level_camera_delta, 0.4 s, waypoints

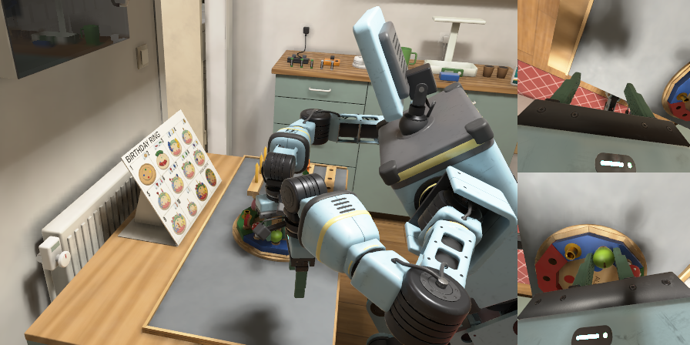R 70 707 1024, 0 100 -1, -95 0 -30, 35. L 102 631 753, 0 100 -1, -5 1 100, 80. Base. Camera 781, 1 45 89, 100 -3 0

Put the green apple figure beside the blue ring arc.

R501503501500500500511 L500500500 B500500500
